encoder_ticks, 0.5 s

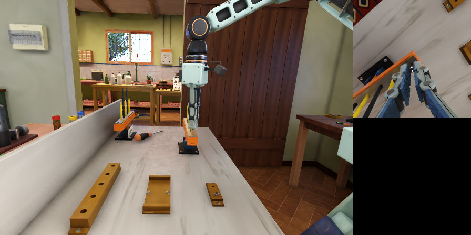R joints 63 43 60 101 -42 61 -157, 488 -178 143, 0 0 -100, 20 98 0, 8. Torso joints 346. Base. Camera 457 424 293, 14 -97 -22, -99 -15 3
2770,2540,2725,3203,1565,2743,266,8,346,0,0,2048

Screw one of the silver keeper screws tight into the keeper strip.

2766,2543,2719,3207,1558,2735,272,0,346,0,0,2048
